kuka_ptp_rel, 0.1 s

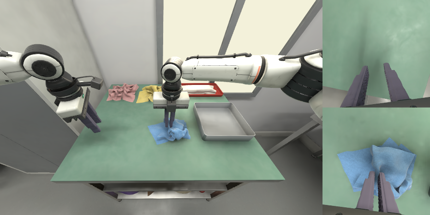R joints 100 16 -101 89 100 -82 71, 467 -35 61, 0 0 -100, 0 -100 0, 9. L joints 113 59 -106 117 98 -86 -16, 422 260 109, 10 0 -100, -95 -30 -10, 34. Torso joints 301. Base. Head 0 43. Camera 153 0 456, 73 0 -68, 0 -100 0

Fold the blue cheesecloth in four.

R: PTP_REL {A1 1.03, A2 0.72, A3 0.57, A4 2.66, A5 0.64, A6 -0.44, A7 1.91}
R: GRIP(4.9)
